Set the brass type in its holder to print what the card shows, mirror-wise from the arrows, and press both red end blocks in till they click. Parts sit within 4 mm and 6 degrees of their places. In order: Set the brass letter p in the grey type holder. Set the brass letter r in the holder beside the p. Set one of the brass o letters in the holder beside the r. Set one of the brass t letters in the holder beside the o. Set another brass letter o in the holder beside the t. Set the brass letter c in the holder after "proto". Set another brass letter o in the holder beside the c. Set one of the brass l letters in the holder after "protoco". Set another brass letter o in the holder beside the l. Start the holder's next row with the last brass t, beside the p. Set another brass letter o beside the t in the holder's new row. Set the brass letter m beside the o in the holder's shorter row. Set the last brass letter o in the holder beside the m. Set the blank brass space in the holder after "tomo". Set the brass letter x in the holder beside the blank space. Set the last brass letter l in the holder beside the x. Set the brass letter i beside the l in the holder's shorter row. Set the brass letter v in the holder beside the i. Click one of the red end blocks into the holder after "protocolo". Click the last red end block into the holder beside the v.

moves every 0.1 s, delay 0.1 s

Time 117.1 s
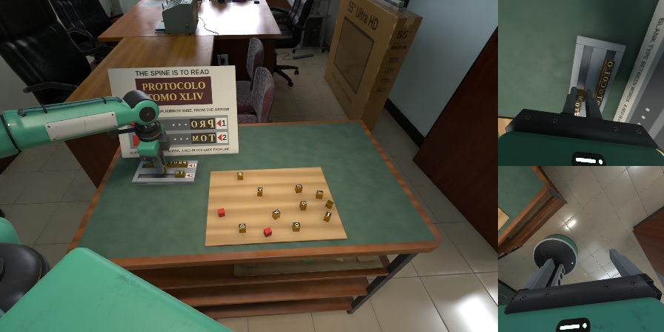C545 R630573264499600500590501457110e652541177 L431638383500600500498500600017e365566319 E525545

hold
L500499499500501500500
hold
hold
L509506499
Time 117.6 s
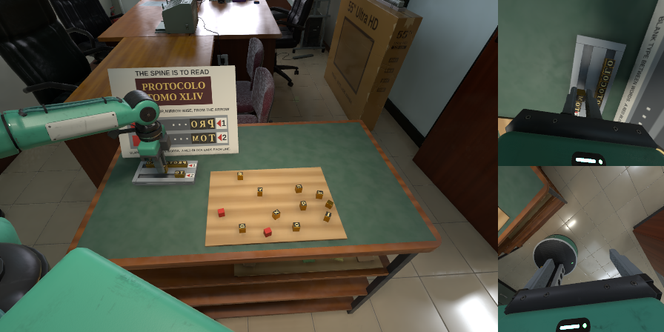C545 R630573264499600500590501457110e652541177 L432638383500600500499500600017e366566320 E525545

L516512499501500500500e510503512
L513513499
L505510499
L501508499
L501506499
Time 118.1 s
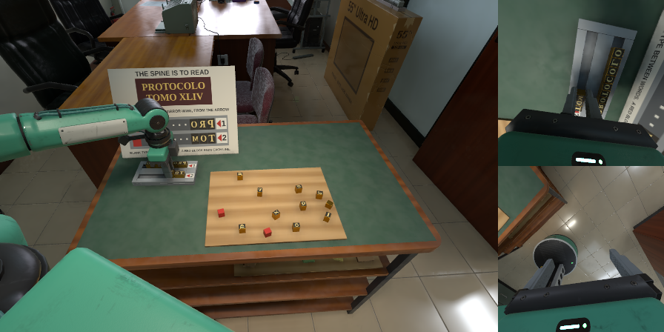C545 R630573264499600500590501457110e652541177 L436644383500600500499500600017e368567323 E525545

L501503499
hold
hold
L500501499500500500510
L500501499500500500509
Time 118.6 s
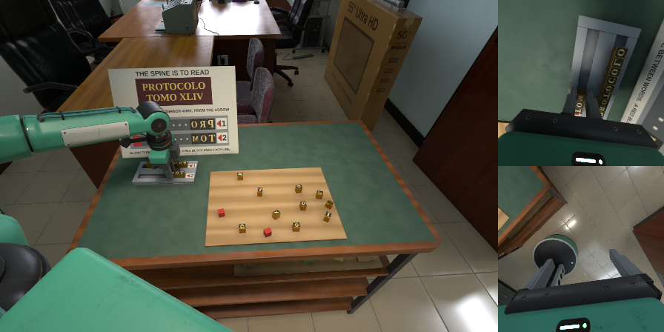C545 R630573264499600500590501457110e652541177 L437646383500600500499500600025e369568323 E525545

hold
hold
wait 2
L500492499
L501485499
L505483497500503500500
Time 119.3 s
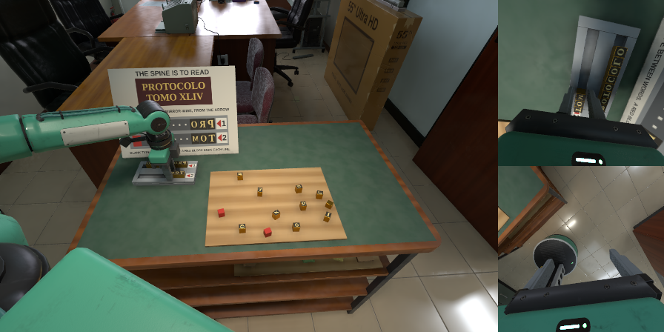C545 R630573264499600500590501457110e652541177 L437644383500600500499500600026e369568323 E525545

L513485493500507500500
L530490485500514500500
L546495477500521500500
L554498473500526500500e524506524
L558499471499528500500e530506528
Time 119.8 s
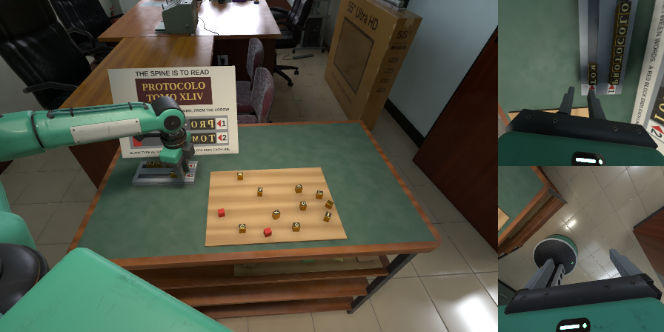C545 R630573264499600500590501457110e652541177 L456638374500600501530499595026e375569330 E525545

L560500470499528500500e535507530
L560500470500528500500e539508530
L558500470500528499500e542510528
L559499470500528499500e547508528
L559499470500528500500
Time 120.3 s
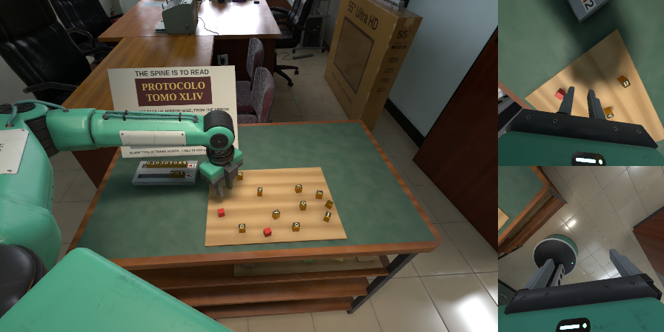C545 R630573264499600500590501457110e652541177 L486639359500600500572500570026e391572343 E525545

L558500471500527500500
L558501471499527499500
L558500471499528499500
L555499472500527500500e561502513
L550499474500524500500
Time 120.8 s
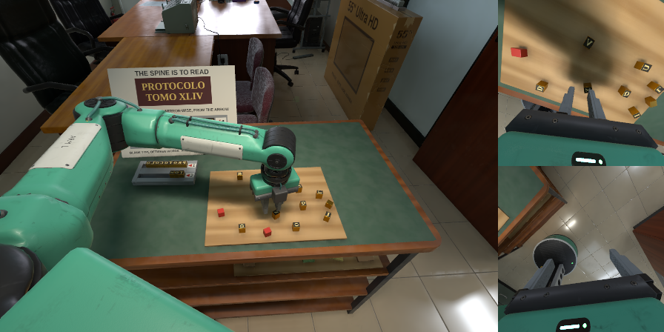C545 R630572264499600500590501457110e652541177 L518639343500600500597500523026e423577355 E525545

L535499482500516499500
L518500490500509499500
L505499496
L500499499
hold
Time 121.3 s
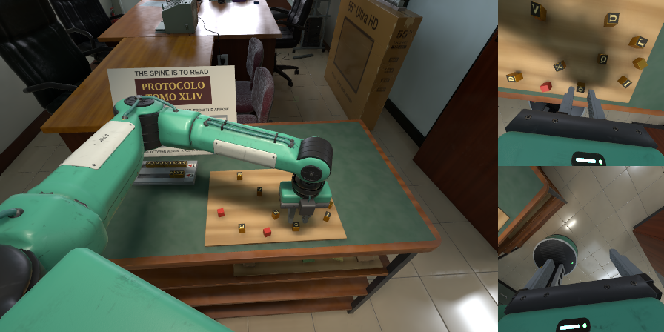C545 R630572264499600500590501457110e652541177 L532639336500600500600500501026e441577357 E525545

hold
hold
hold
L497499500
hold
L498500500
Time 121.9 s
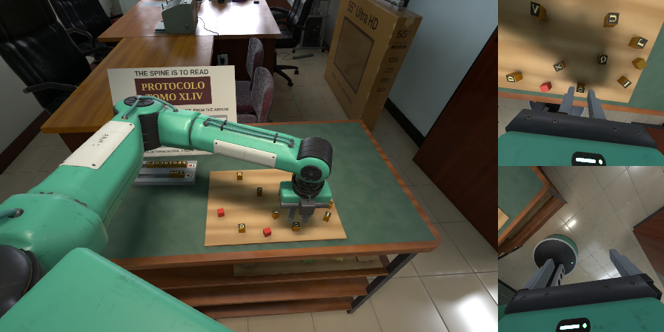C545 R630573264499600500590501457110e652541177 L532639337500600500600500502026e441577357 E525545

hold
hold
hold
L499507501
L499515501
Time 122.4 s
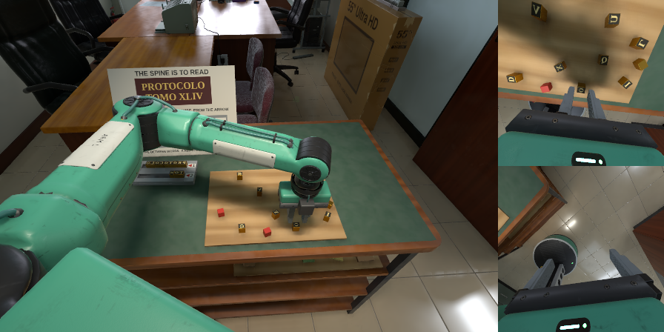C545 R630573264499600500590501457110e652541177 L531640337500600500600500502026e441578357 E525545

L499515500
L499512500
L499506500
hold
hold
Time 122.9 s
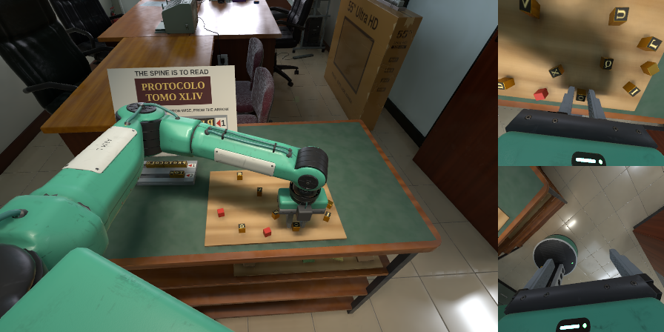C545 R630573264499600500590501457110e652541177 L531646337500600500600500502026e441581357 E525545

L499500499500499499486
hold
L499499500500500500500
hold
L499499500500500500493
hold
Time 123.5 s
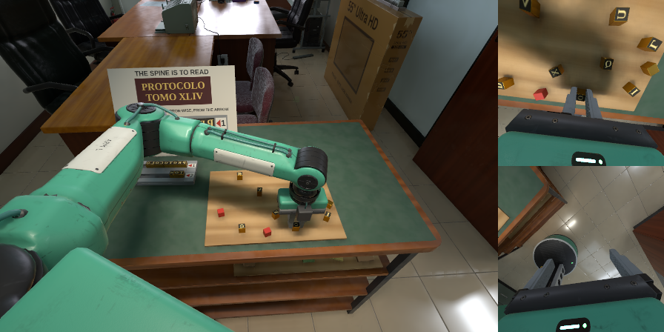C545 R630573264499600500590501457110e652541177 L531646337500600500600500502017e441581357 E525545

L499499499500500500504
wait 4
L499490500
L498482500
L494479502500498500500
L486480506500494500500
L470487512500488500500
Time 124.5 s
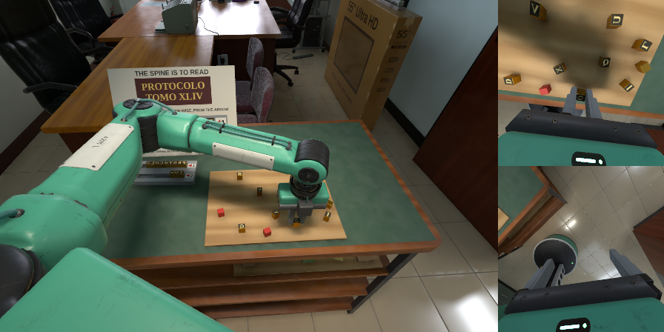C545 R630573264499600500590501457110e651541177 L531640338500600500600500504017e439578357 E525545

L455494519500482500500e453493495
L446498523500477500500e445492491
L443499524500476500500
L442500524500476500500
L442500525500475501500
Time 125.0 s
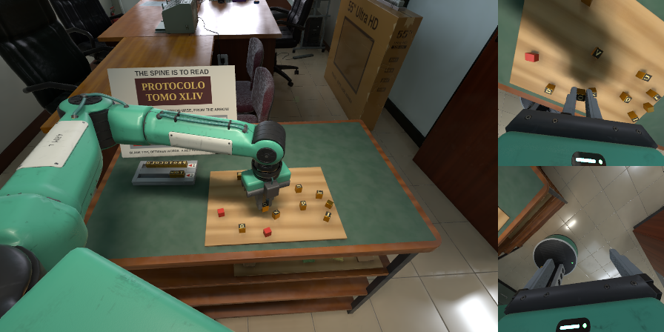C545 R630572264499600500590501457110e652541176 L504636349501600500591499542017e407574350 E525545

L443500524500476501500
L443500524500476500500
L442500524501476500500e456491472
L442500524501476501500e462488473
L443500525500476501500
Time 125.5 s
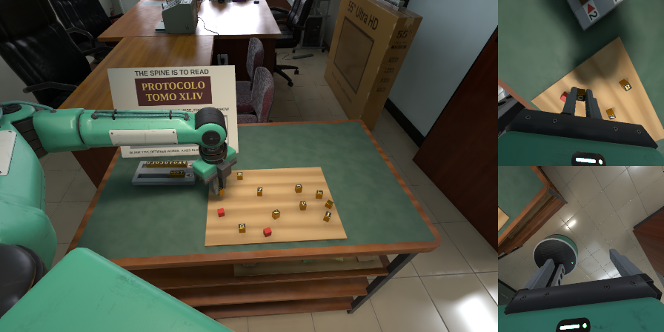C545 R630572264499600500590501457110e652541177 L475637362501600500565499576017e385571338 E525545

L443500525500475500500
L444500524500476500500
L443500524500476501500
L446499523501477501500
L451499521501479500500
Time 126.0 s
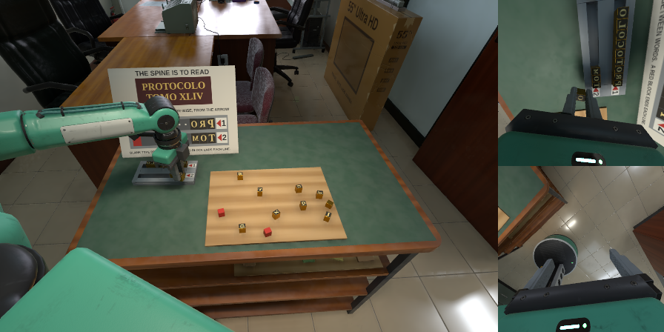C545 R630572264499600500590501457110e652541177 L444637376500600500523500597017e369566323 E525545

L466500513500486500500
L481499507500492501500
L494498503
hold
L500499499
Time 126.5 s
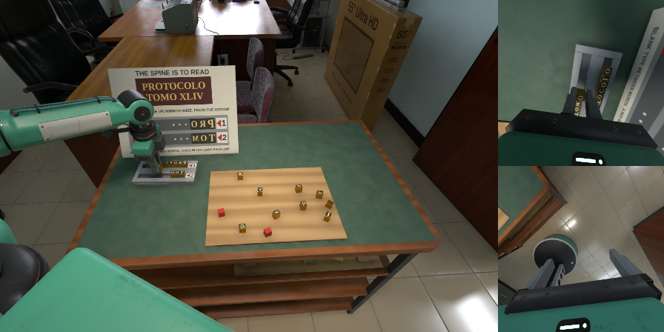C545 R630573264499600500590501457110e652541177 L428637383499600500499500600017e364565318 E525545

hold
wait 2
L501499499
L502499499
hold
hold
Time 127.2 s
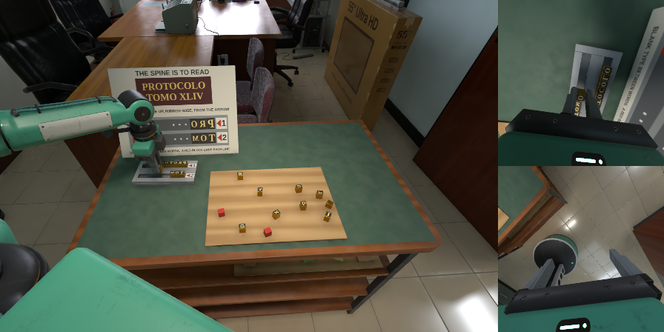C545 R630572264499600500590501457110e652541177 L428638383499600500500500600017e364565318 E525545

hold
L508506499500499499500
L516512499
L513513500500499499500
L505511499
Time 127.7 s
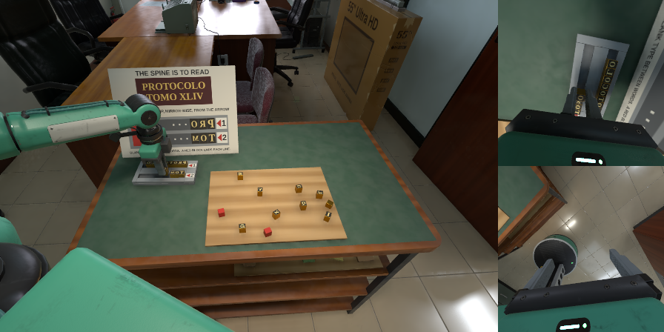C545 R630573264499600500590501457110e652541177 L433642383500600500498500600017e366567320 E525545

L501508498
L500506499
hold
L500501499
L500500499
hold
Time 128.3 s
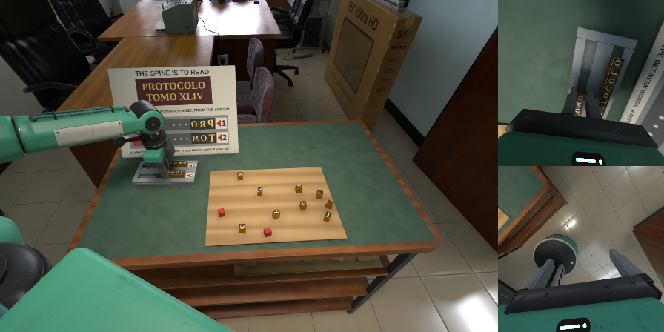C545 R630573264499600500590501457110e652541177 L433645383501600500498500600017e367567321 E525545

L500500499500500500510
L500500499500500500509
hold
hold
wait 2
L500492499
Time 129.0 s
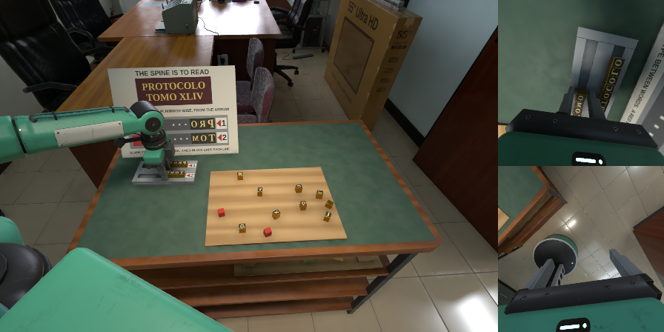C545 R630572264499600500590501457110e652541177 L433645383501600500498500600026e367567321 E525545

L501486499
L505484498500499500500
L514485497501497500500e504495506
L531489493500494500500
L547494489500491500500
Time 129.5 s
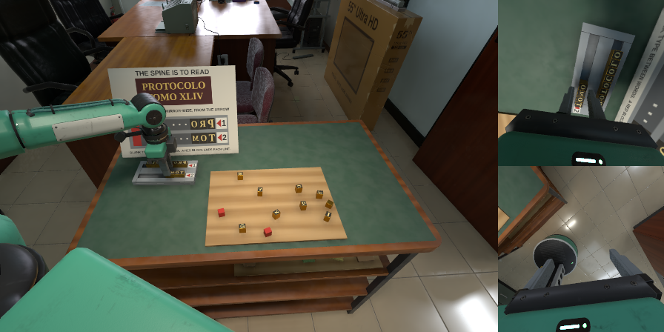C545 R631572264499600500590501457110e652541177 L441638382501600500493500600026e369566324 E525545

L557499486500489500500
L560500485500489500500
L561500485500489500500
L561499485500488500500e541510531
L561499485500488500500e544507530
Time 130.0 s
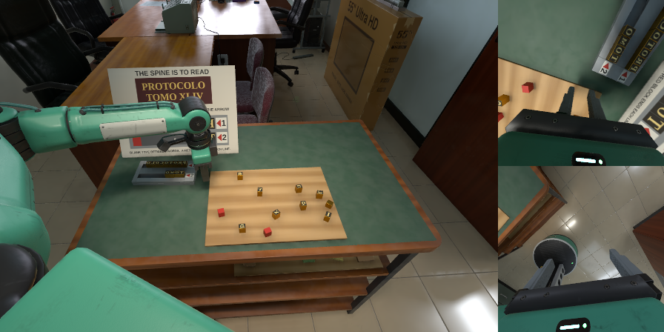C545 R630572264499600500590501457110e652541177 L473638374500600500472500596026e387571340 E525545

L561500485500488500500e548508528
L560500485500488500500e550509525
L560500485501488499500e552509522
L560499486501488499500
L560499485500489500500
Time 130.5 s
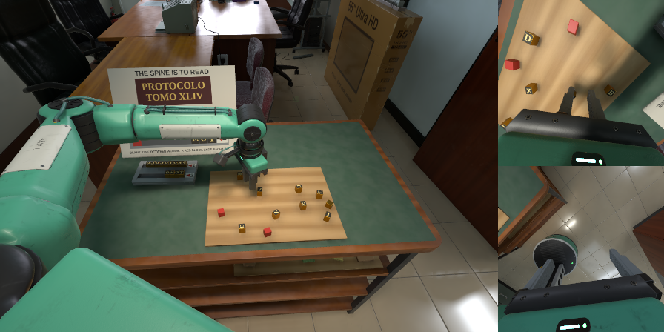C545 R630572264499600500590501457110e652541177 L507638366500600501450500587026e415576353 E525545

L560500485500489500500
L560500486500488499500e559506508
L560499486500488499500e560503505
L559499486501489500500
L557500486501489500500
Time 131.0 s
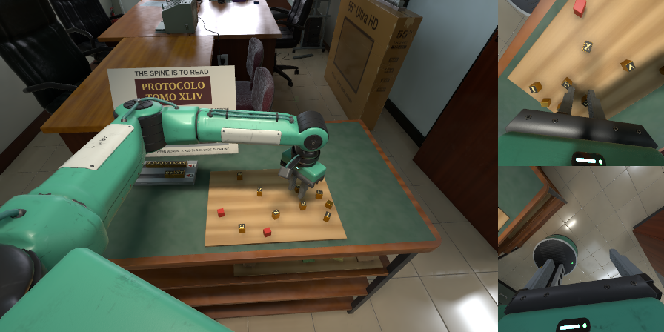C545 R630572264499600500590501457110e652541176 L541638358499600500432499573026e448579357 E525545

L551499487500490499500
L534499491500493499500
L517500495501496499500
L505500498
L500499500
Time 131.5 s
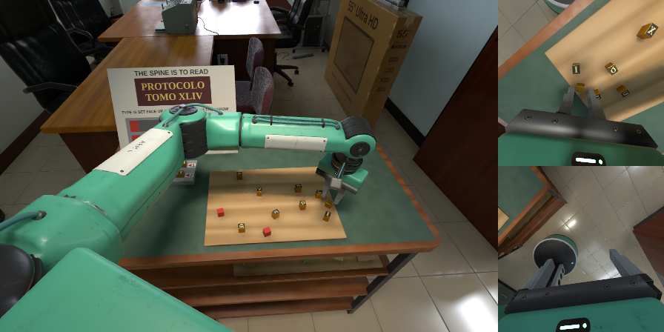C545 R630572264499600500590501457110e651540177 L558639354500600500424499565026e465581354 E525545

hold
hold
hold
hold
L498499500
L497499500
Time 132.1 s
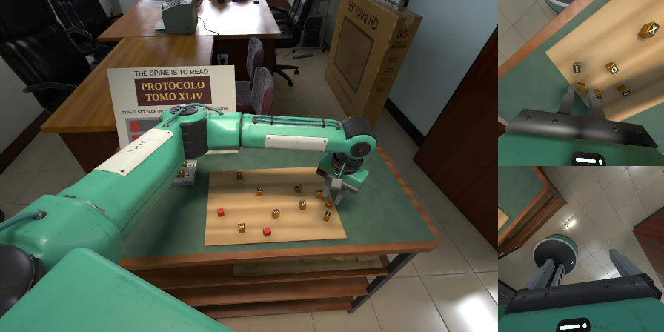C545 R630572264499600500590501457110e651540177 L558638354500600501424500565026e465581354 E525545

hold
hold
hold
L499508499500497500500
L499516498499494500500
L499516498500495500500e502506498
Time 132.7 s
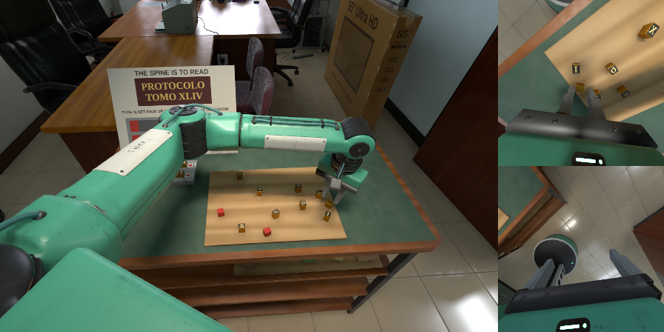C545 R630572264499600500590501457110e651541177 L558640354500600500423500564026e464582354 E525545

L499512499
L499506499
L498502499
hold
L499499500500500500486
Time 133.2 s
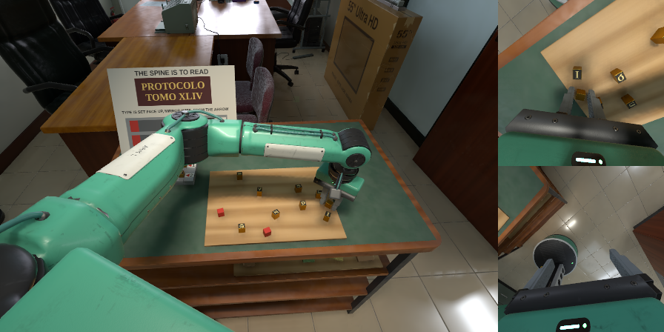C545 R630572264499600500590501457110e651541177 L558646354500600500420499560026e464584354 E525545

hold
hold
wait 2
L499499499500500499493
hold
L498499500500500500504
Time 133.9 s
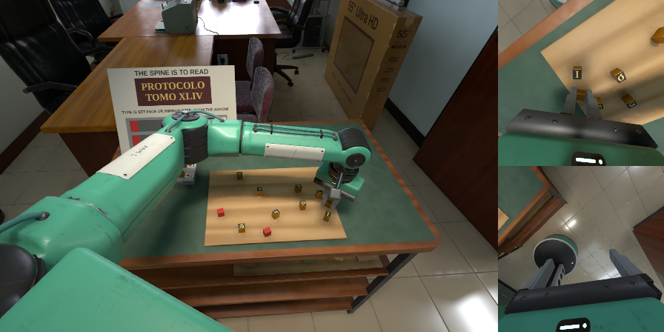C545 R630572264499600500590501457110e651541177 L558646353500600500420500560017e464584354 E525545

hold
hold
hold
L499490500
L498481500
L493479501500501500500
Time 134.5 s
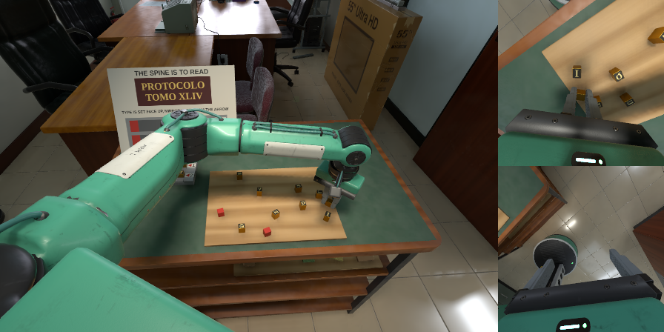C545 R630572264499600500590501457110e651540177 L557642354500600500420500560017e464582354 E525545

L485481502500503500500
L466487506500506500500
L448493511499510500500e451495506
L438497513499512500500e442494504
L434499514500512500500e439494500
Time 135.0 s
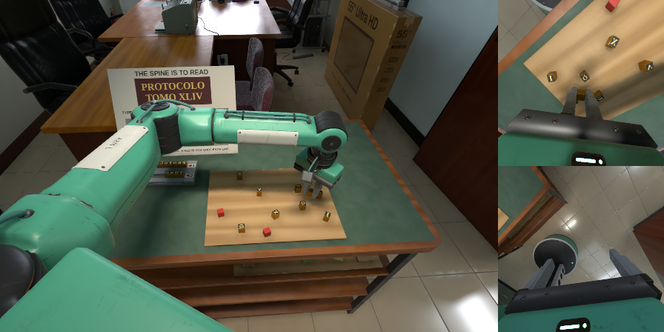C545 R630573264499600500590501457110e652541176 L537637358500600500430500571017e443579357 E525545

L433500514500513500500e438495495
L434500514499513501500e439493491
L434500513499513501500
L434500514500513501500
L434500514500512500500
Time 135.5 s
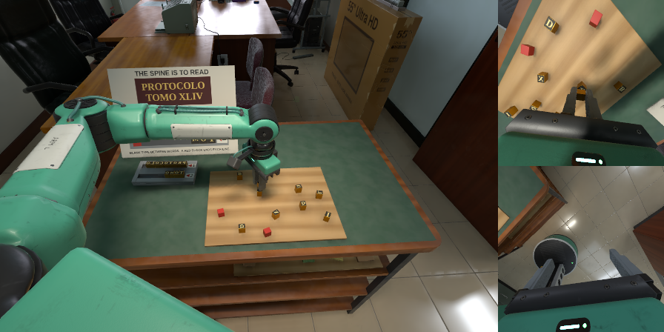C545 R630573264499600500590501457110e652541176 L500637366500600500449500586017e408575351 E525545

L433500514500512500500
L433500513500513500500e450489473
L434500513500513501500e453487471
L435500514500513501500
L434500514499513500500
